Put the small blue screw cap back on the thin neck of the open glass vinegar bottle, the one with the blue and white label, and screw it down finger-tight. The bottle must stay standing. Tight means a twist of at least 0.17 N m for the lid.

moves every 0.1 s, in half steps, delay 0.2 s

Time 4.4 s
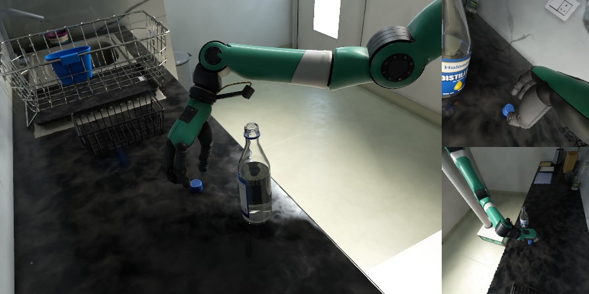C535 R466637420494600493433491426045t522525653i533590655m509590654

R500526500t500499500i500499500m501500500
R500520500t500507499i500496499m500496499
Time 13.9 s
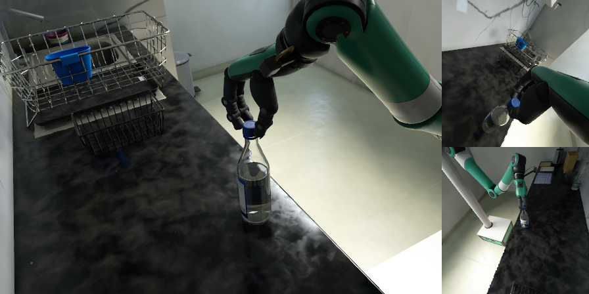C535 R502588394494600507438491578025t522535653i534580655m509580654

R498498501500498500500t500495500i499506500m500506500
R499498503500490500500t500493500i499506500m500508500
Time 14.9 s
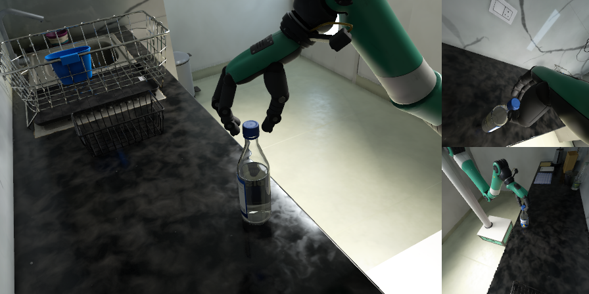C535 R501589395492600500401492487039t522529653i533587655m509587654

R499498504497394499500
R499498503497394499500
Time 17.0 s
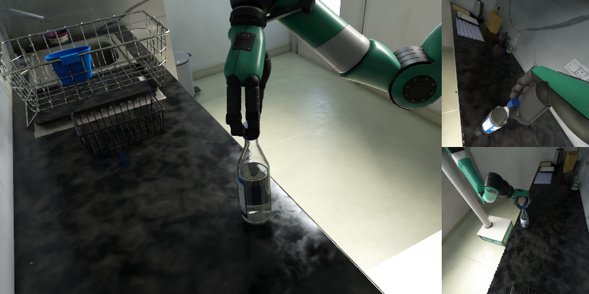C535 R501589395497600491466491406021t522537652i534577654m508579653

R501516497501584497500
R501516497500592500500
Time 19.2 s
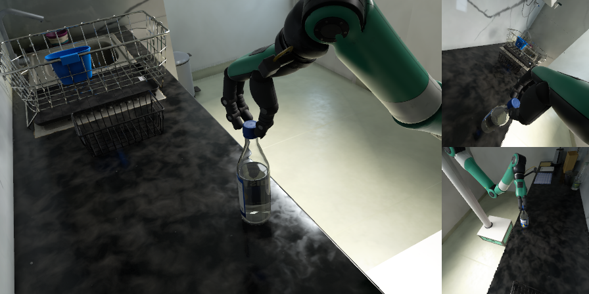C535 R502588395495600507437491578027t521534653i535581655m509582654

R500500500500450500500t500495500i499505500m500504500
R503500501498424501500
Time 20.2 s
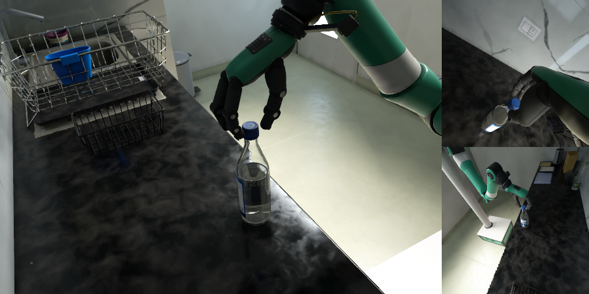C535 R502589395492600497409492460038t521529653i534587655m509587655

R499496503497448499500
R499498503497482499500
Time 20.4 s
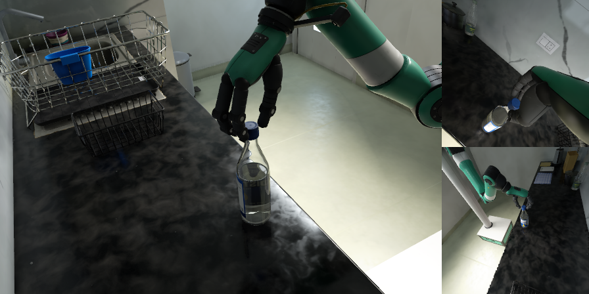C535 R501589394493600495427492432038t521529653i534587655m509587655

hold
hold
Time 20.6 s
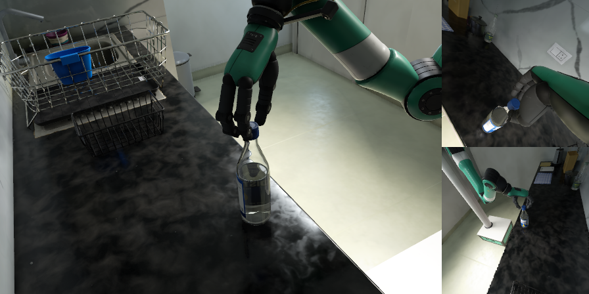C535 R501589395494600494438491422038t521529653i534587655m509587655

Rt500504500i500494500m501495500
hold
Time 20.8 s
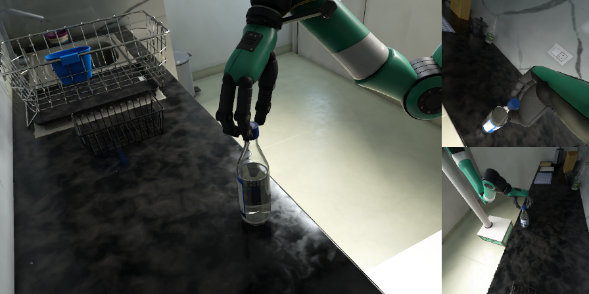C535 R501589395494600493438491422038t521529653i534587655m509587655

Rt500504500i500494500m500494500
Rt500504500i500494500m500494500
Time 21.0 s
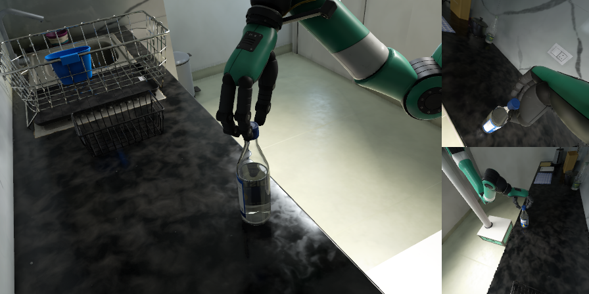C535 R501589395495600493438491422031t521532653i534583655m509583655

Ri500494500m500494500
Rt500499500i500494499m500500499
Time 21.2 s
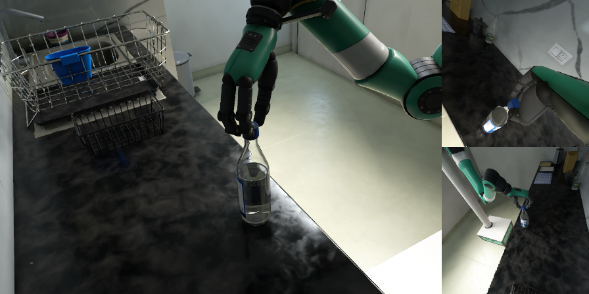C535 R501589395495600493438491422027t521533653i534580655m509581655

Rt501513497i499494498m499494497
Rt503527491i498489495m499488494
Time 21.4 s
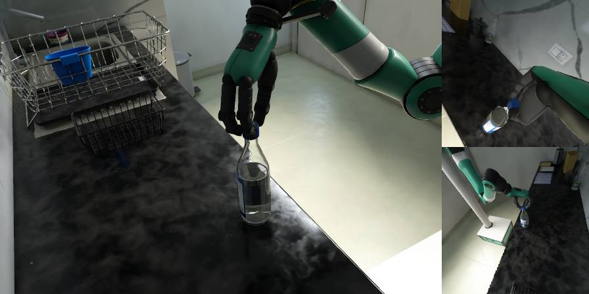C535 R501589395495600493438491422025t521533653i534578655m509579655

Rt503530490i498488496m499486495
Rt503525492i498489496m499487495
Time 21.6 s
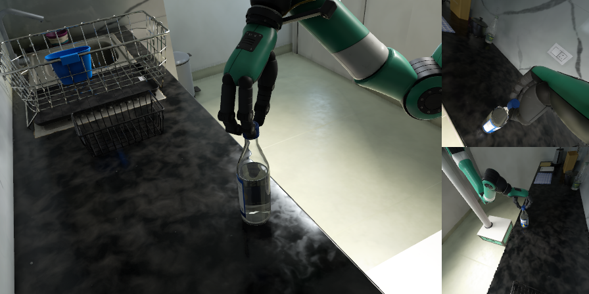C535 R501589395495600493438491422023t521535653i534577654m509579654

Ri498488496
Rm500486495
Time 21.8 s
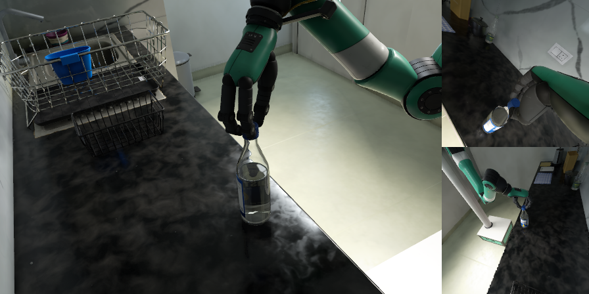C535 R501589395495600493438491422022t522536652i534577654m509579654

hold
hold
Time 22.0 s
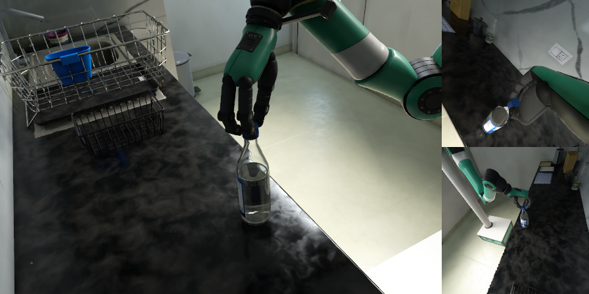C535 R501589395495600493438491422022t522536653i534577654m508579654

R502510499
R502522499
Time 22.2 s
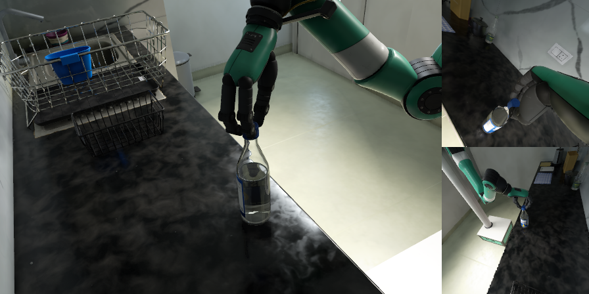C535 R501589395495600493438491422022t522536653i534577654m509579654

R504530499t502526491i497487496
R504538501499502498500t503530489i497485495m499484493
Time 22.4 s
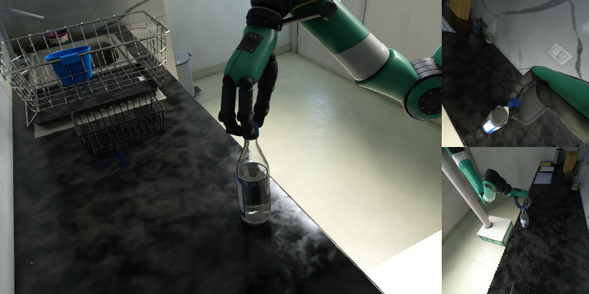C535 R501589395494600493438491422022t522536652i534577654m509579654

R504538501501512497500t504533488i497483495m499483493
R504536499501522496500t504535487i497482494m499482492
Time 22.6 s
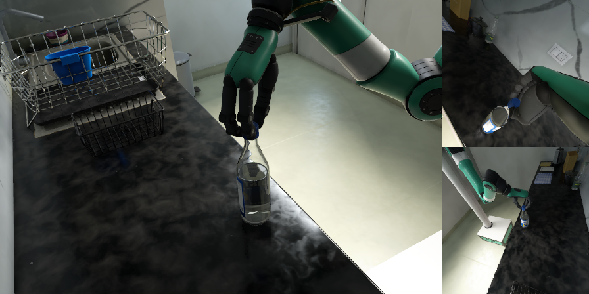C535 R501590395493599493438490422021t521537652i534577654m509579654

R504536499501524496500
R504536499501526496500
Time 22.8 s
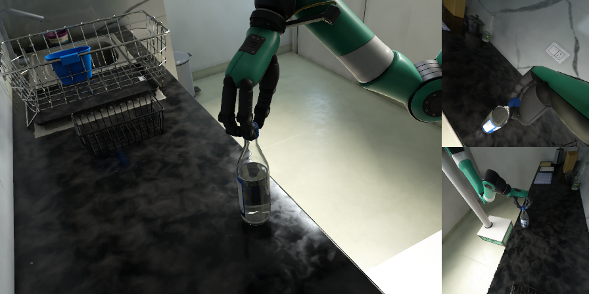C535 R501590395492599493434490426021t521537652i534577654m509579654

R503536497501532496500
R503536497501536497500
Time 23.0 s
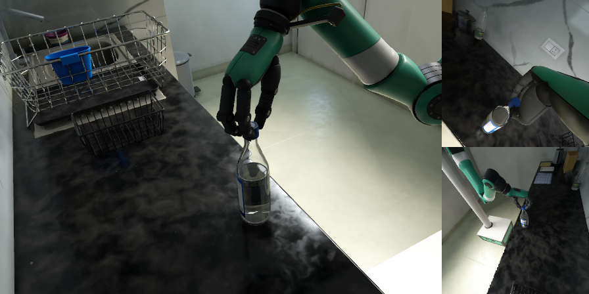C535 R501590395492599494427490432021t521537652i534577654m509579653

R505536496501538497500
R505536496499540496500
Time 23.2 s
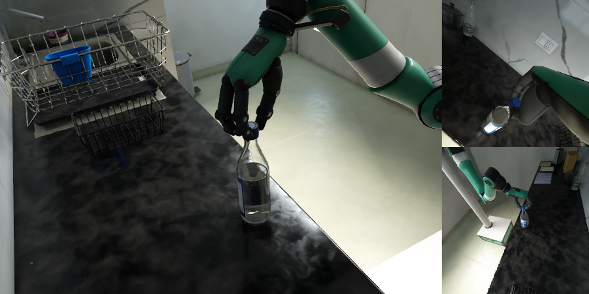C535 R501590394491599495417490445021t519537652i534576654m510579653

R503536497499540496500
R503534495501540496500
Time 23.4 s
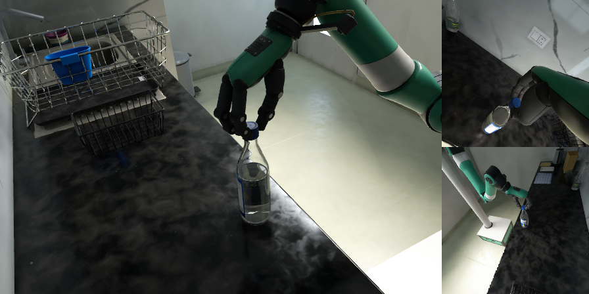C535 R502590394490599496410490458021t517537652i534576654m510581654

R503534497501540496500
R503534497501538496500
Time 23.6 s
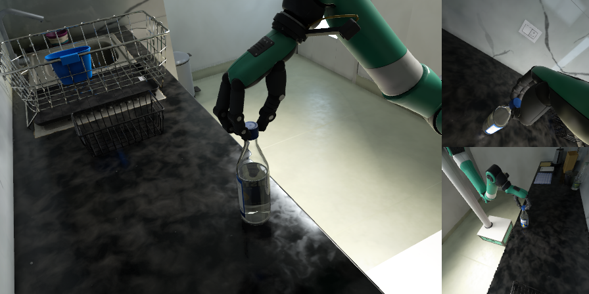C535 R502590394490599497404490472020t515538651i534574653m510581654

R503534497501538496500
R501532497501540496500
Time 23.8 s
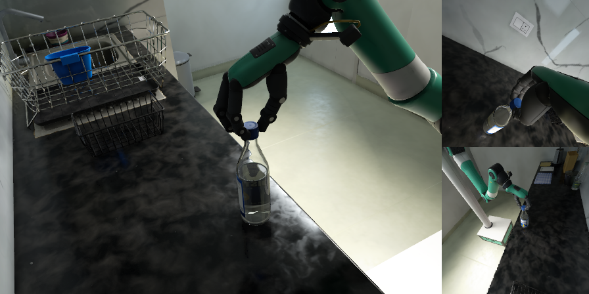C535 R502590394490599498402489483019t513538651i534573653m510581654

R503532497501540496500
R503532497501540496500
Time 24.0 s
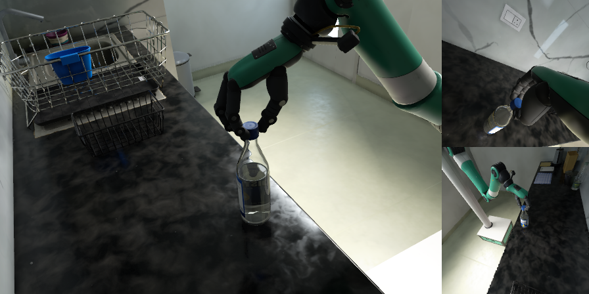C535 R502590393489599499401489501019t510538651i533572653m510582654

R503532497501540496500
R503532497501540496500
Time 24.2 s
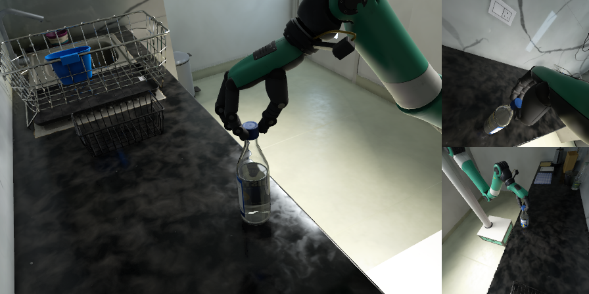C535 R501590393489599501402489515018t509539650i533571652m510582654

R503532497501540496500
R501530496499540496500
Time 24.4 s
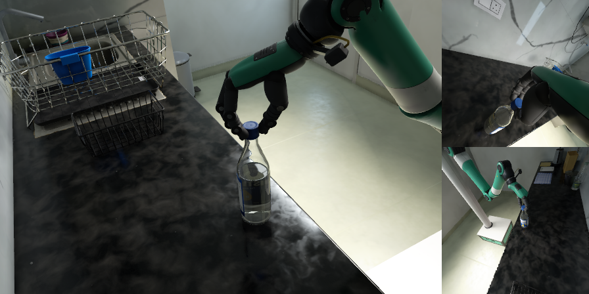C535 R501591393489599503405489530017t507539650i533570652m510582654

R501530496499540496500
R501530496500538494500
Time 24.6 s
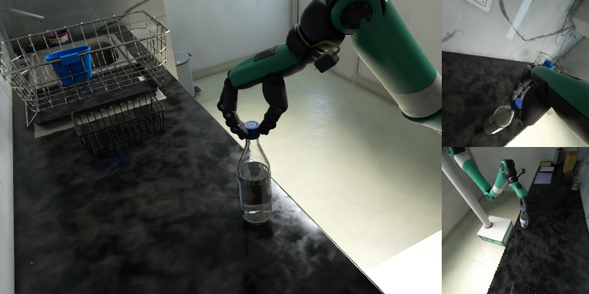C535 R501591393490599504410489543017t507539650i533570652m510582654

R499530498501524496500
R501530497
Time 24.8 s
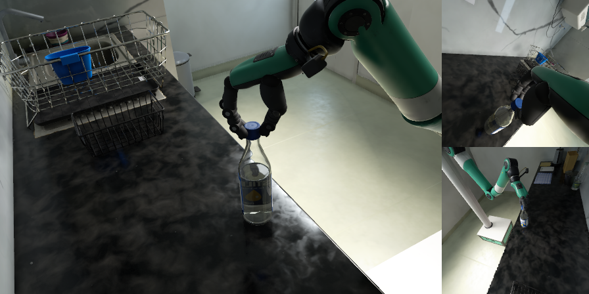C535 R501591392491599505417490555017t506539650i533569652m510582654

R504530499499502496500
R502530499
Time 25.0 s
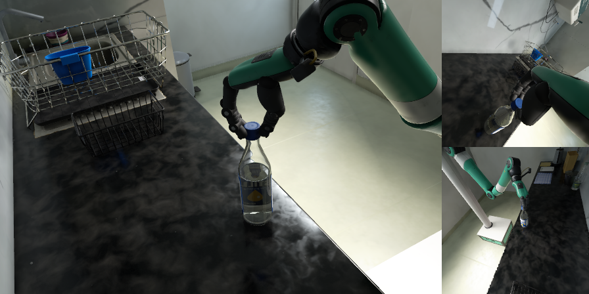C535 R501591392491599506419489558017t506539650i533569652m510582654

R502530499499498496500t514525493i499493497m498484495
R503530501499486496500t505509498i499498499m499494498
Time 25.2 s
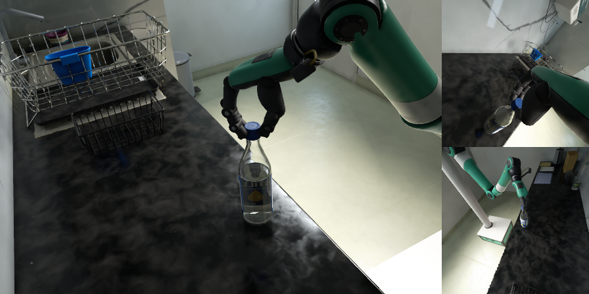C535 R501591392491599506419490558017t506539650i533569652m510582654

R504530501499472496500t500499500i500501500m501500500
R503528501499464498500t500499500i500501500m501501500
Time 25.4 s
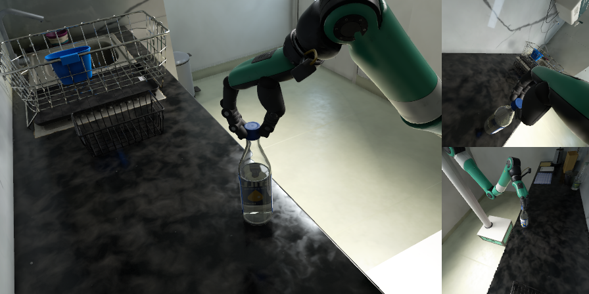C535 R501591392492600505417490554018t506538650i533570652m510582654

R503514503497466499500t500499500i500501500m500501500
R501484504498480501500t500499500i500502500m500502500
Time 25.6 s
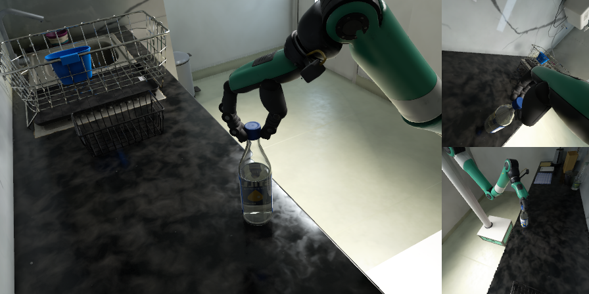C535 R501594392492600505410491542021t506536650i533571652m511584654

R498460501t502494501i500509501m500506500
R497468499500498500500t509493502i500514502m499506500
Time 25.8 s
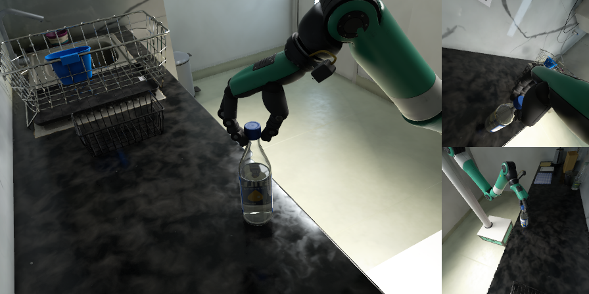C535 R502594393492600503407492535021t507536650i533572652m510584654

Rt513493502i500513502m499503500
Rt511497502i500507501m499499500
